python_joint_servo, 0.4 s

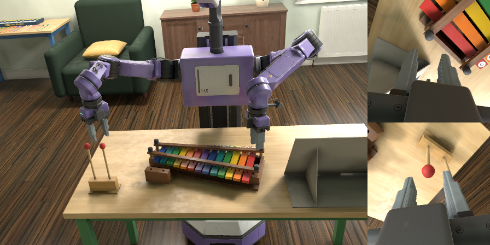R joints 123 54 65 68 -31 -123 8, 566 -426 261, 0 0 -100, 72 -70 0, 41. L joints 132 26 48 88 -25 -89 -1, 545 150 201, 1 0 -100, -93 -36 -1, 32. Torso joints 659. Base. Camera 1673 51 913, -87 -13 -48, -10 99 -8
right.servo_j([2.147, 0.940, 1.131, 1.190, -0.534, -2.145, 0.145])
right.gripper.move(0.041)
left.servo_j([2.297, 0.452, 0.836, 1.529, -0.439, -1.552, -0.010])
left.gripper.move(0.032)
torso.move(0.659)
base.move(0.000, 0.000, 0.000)

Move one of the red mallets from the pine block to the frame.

right.servo_j([2.101, 0.983, 1.123, 1.256, -0.614, -2.043, 0.109])
left.servo_j([2.296, 0.450, 0.836, 1.527, -0.438, -1.552, -0.010])
base.move(0.000, 0.000, 0.001)
